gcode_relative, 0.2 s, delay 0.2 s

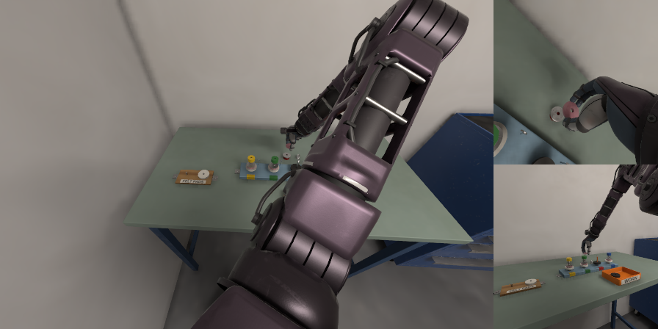R 187 -626 934, 0 0 -100, 48 -88 0, 29, tips 13 18 105, 20 60 105, 5 60 106, -9 34 51, -18 34 46. Base. Head -61 46. Camera 88 -74 1370, 34 -61 -72, -88 -48 0

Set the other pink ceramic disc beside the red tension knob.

G91 G1 X0.6 Y-0.3 Z-1.3 A0.0 B0.0 C0.0 S14.1
